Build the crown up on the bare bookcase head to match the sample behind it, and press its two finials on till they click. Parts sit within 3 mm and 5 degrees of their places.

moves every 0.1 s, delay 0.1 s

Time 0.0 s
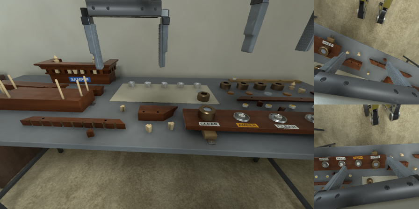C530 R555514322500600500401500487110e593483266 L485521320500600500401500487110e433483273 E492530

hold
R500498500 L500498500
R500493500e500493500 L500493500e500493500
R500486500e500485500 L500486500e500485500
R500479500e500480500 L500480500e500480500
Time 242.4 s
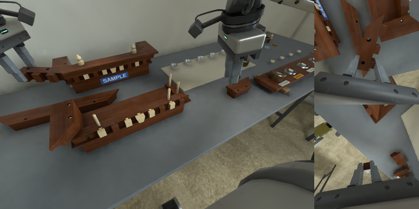C546 R547558327526597500501500600019e600520307 L406559333500600500495500400039e395517263 E476546

hold
R495501499500497501500
R488503497500493501500
R478505495499487502500
R468507493499481504500
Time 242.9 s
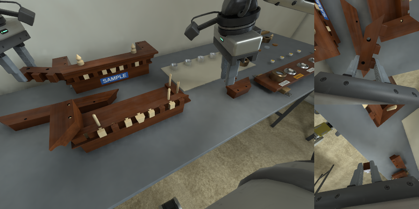C546 R542559326524597502490500599019e598519309 L406559333500600500495500400039e395517263 E476546

R460509490499476504500
R455511488499473504500
R453511486500472504500e469489519
R453511485500471504500e467490518
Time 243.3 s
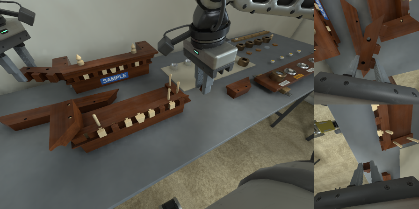C546 R523563321516598509452500588019e586515317 L406559333500600500495500400039e395517263 E476546

R454511484501471504500e464492517
R454511484502471504500e461493515
R453511485502471503500
R453510486503471502500
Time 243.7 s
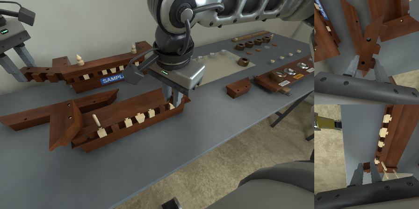C546 R502568314506598516419495559019e568512324 L406559333500600500495500400039e395517263 E476546

R453510486504471501500
R453511486504472501500
R453511486505472501500
R453510487506472500500e453501500
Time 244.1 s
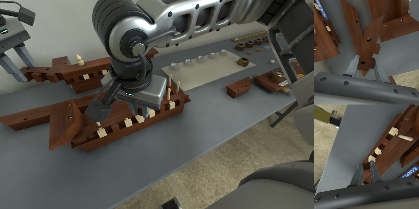C546 R482573307497597523402492518019e547513328 L406559333500600500495500400039e395517263 E476546

R453510487507472499500e453499496
R454510486507472499500e455501493
R455511486507473499500e458503491
R458511488507475499500
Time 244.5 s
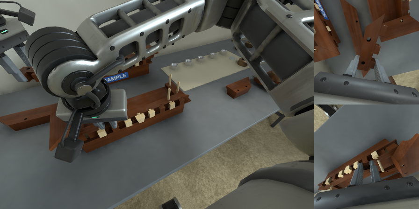C546 R461578301487595530403495475019e526513325 L406559333500600500495500400039e395517263 E476546

R466510491506480499500
R476509493505486499500
R487507496503492499500
R494505499501496500500
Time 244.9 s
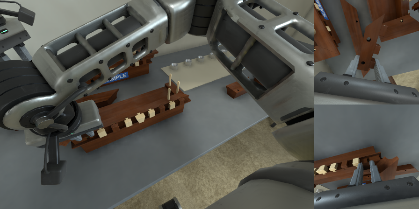C546 R450582298482593533412500453019e516515321 L406559333500600500495500400039e395517263 E476546

hold
hold
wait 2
R501501500501500500500
R501502500502500500500
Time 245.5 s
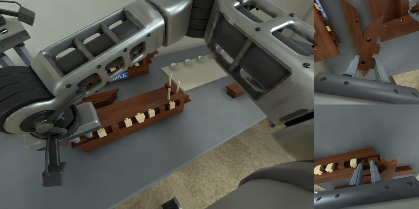C546 R449582298481592533412499452019e516515321 L406559333500600500495500400039e395517263 E476546

R501502500502500500500
R500502500
R500504500501500500500
R500505499
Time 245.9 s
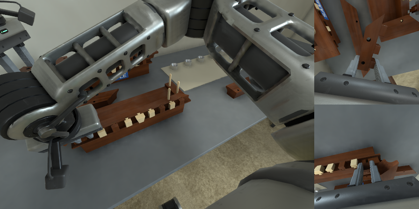C546 R449583298481592536412501452019e515515321 L406559333500600500495500400039e395517263 E476546

R500506499
R500506500
R500507500
R500508500
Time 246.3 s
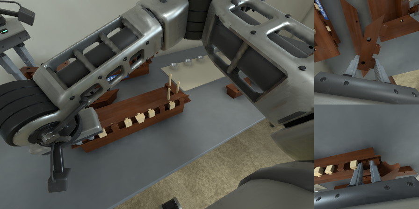C546 R449585298481591537412501452019e514517321 L406559333500600500495500400039e395517263 E476546

R500507500
R500506500
R500506500
R501505500
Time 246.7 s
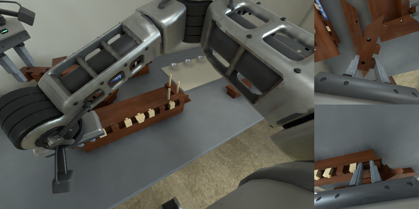C546 R449588298481591536412501452019e514518321 L406559333500600500495500400039e395517263 E476546

R501503500
hold
hold
R500501500500501500510 L503500499501500498500
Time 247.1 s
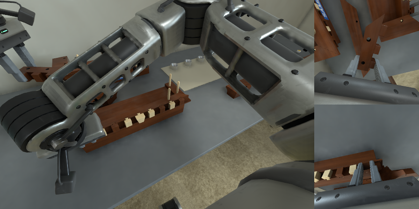C546 R449589298481591536412501452019e514518321 L406559333500600500495500400039e395517263 E476546

R500500500500501500505 L507499498502500495500
R500496500 L513499497504500491500
R500490500 L519498495506501487500
R500482500 L523498493507501484500
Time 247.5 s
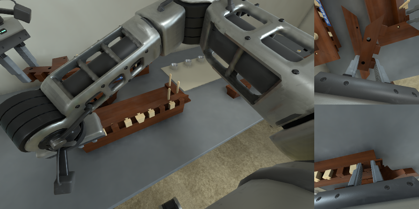C546 R449588298481591536412501453024e514517321 L411559332512599506495506400039e391519259 E476546

R500476500 L526497493508501482500
R500472501498501502500 L527496493508500481500
R502470502497502505500 L527496492508500481500
R505474504494504510500 L527496492508501481500
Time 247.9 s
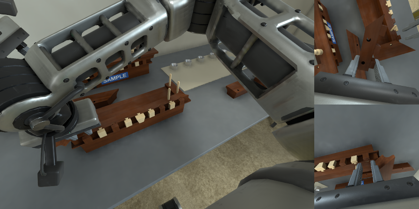C546 R450576298478591534411496454024e519512322 L423557328539590517498520402039e383526252 E476546

R506479505491506515540 L527496493509501481500
R508484507488508518540 L527496493509501481500
R509487508486510520540 L526495492508501481500
R509487508484510521510 L526495492508501482500
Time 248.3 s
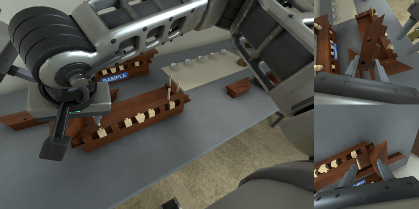C546 R453568301458588523412466468065e537516328 L435555325563573528504532406039e378534244 E476546

R509486508483509521500 L526495492509500482500
R510486507481508520500 L525494492509500481500
R510486507480507519500 L524494492509501481500e496519485
R511486508479506518500 L524494492509501481500
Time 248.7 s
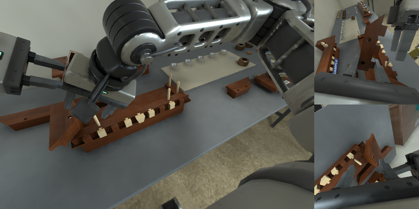C546 R458562304434575506425435494066e560527330 L446553322580548536514543411039e376543237 E476546

R511486508479506517500e546521490 L525494491509500482500
R511485508478505516500e541517487 L524493491509500482500
R511485507477504515500 L524493491509501482500
R512484511476504514500 L523495489508503484500
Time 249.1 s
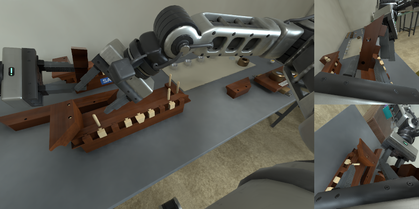C546 R463556306418556488443421523065e578535324 L456550319588519543530548418040e376554232 E476546

R512483515475503514500 L522497487508505486500
R511481518474503513500 L519499485506506491500
R510481519473502512500 L516501486505507496490
R510480519473501512500 L513503487503508500490
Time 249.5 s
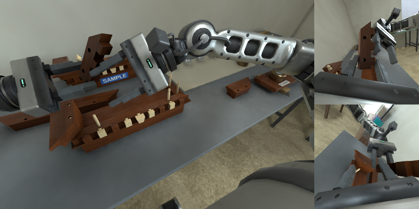C546 R469549309410532472457426553063e589544317 L460548318589499547541548422048e379563230 E476546

R510481517473499511500 L511503489502507502490
R509487508475496509500 L505499497502504502465
R506490504485497506500
hold
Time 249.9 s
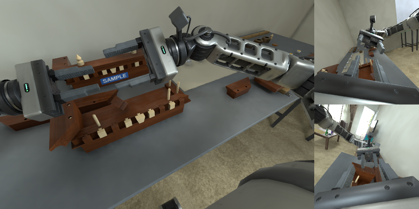C546 R473542314408508463465442574066e591552314 L463548315591500541536550421005e380564230 E476546

R500499499499499500500
L500501500
hold
R500500500 L500500500
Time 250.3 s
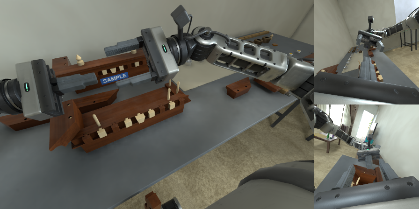C546 R473542314408508462464443574066e591552314 L463549315591500541535550421000e380564231 E476546

hold
hold
hold
hold
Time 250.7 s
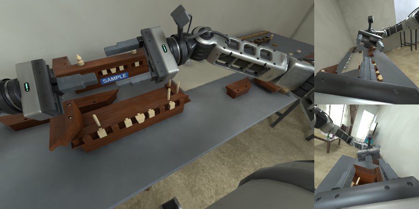C546 R473542314408508462464443574066e591552314 L463548315591500541535550421000e380564231 E476546

hold
hold
hold
hold
